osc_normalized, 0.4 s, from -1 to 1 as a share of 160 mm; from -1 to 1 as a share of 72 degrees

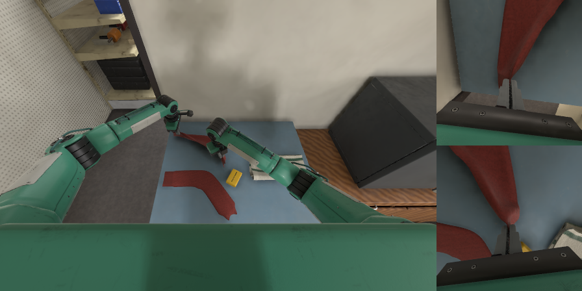R 556 -15 888, 6 -9 -99, 47 -88 10, 3. L 709 224 887, 9 -1 -100, -99 9 -10, 3. Base. Head 0 54. Camera 130 1 1569, 58 0 -81, 0 -100 0

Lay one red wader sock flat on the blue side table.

[-0.187, -0.104, 0.526, 0.000, 0.000, 0.000, 1.00, -0.251, -0.076, 0.519, 0.000, 0.000, 0.000, 0.91, 0.000, 0.000, 0.000, 0.000, 0.000]
